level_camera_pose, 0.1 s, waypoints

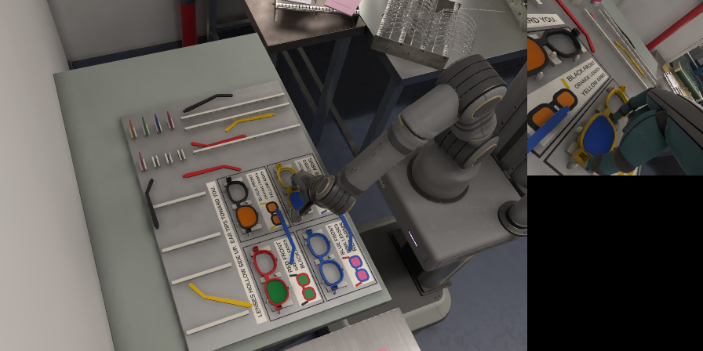R 177 1048 588, 5 100 1, -34 1 94, 39, tips 13 4 104, 13 74 106, 5 36 62. Base. Camera 1088, 7 85 52, 100 -9 0
R544762397505600501466501594039t500500500i500500500m500500500 B500500500

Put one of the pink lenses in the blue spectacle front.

R536755398498600496471503596040t500499500
